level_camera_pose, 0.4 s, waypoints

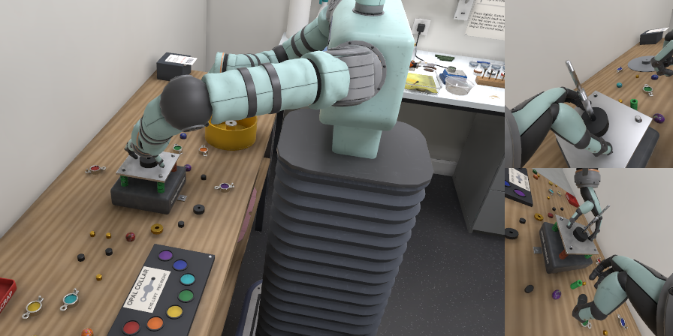R -120 689 1176, 0 100 0, -92 0 -40, 19, tips 14 17 91, 14 61 92, 6 36 63. L -222 705 1038, 23 89 39, 86 0 -50, 70, tips 13 2 104, 20 -80 105, 5 -80 106. Base. Camera 822, 4 57 82, 100 -7 0
R470672544500600500408500460019t500500500i500500500m500500500 L445676509523589539586500450070t500500500i500500500m500500500 B500500500

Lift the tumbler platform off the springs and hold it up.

R470672544500600500408500460020 L445676509523589539586500450058t500493500i500508500m500505500
